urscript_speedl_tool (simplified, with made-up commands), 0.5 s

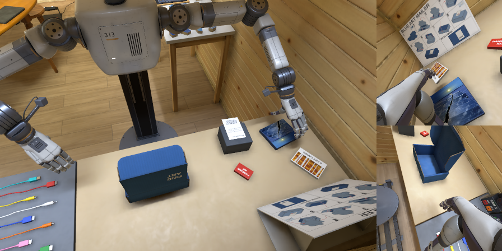R -455 676 386, -22 93 30, 78 35 -52, 96, tips 15 -12 123, 21 106 124, 4 106 125, -13 107 122, -28 103 103. L 444 769 587, 2 100 -5, -47 6 88, 96, tips 15 31 111, 21 -124 112, 4 -125 113, -12 -125 109, -30 -121 88. Base. Camera 1646, 1 80 60, 100 -2 0

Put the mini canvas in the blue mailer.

right: speedl(in_tool([-0.002, 0.007, 0.017, 0.00, 0.00, 0.00]), a=5)
right: rq_move(0)
right: set_thumb([0.000, 0.000, 0.000])
right: set_index([0.000, 0.000, 0.000])
right: set_middle([0.000, 0.000, 0.000])
right: set_ring([0.000, 0.000, 0.000])
right: set_little([0.000, 0.000, 0.000])
left: speedl(in_tool([0.000, 0.001, 0.019, 0.00, 0.00, 0.00]), a=5)
left: rq_move(0)
left: set_thumb([0.000, 0.000, 0.000])
left: set_index([0.000, 0.000, 0.000])
left: set_middle([0.000, 0.000, 0.000])
left: set_ring([0.000, 0.000, 0.000])
left: set_little([0.000, 0.000, 0.000])
set_base([0.000, 0.000, 0.000])
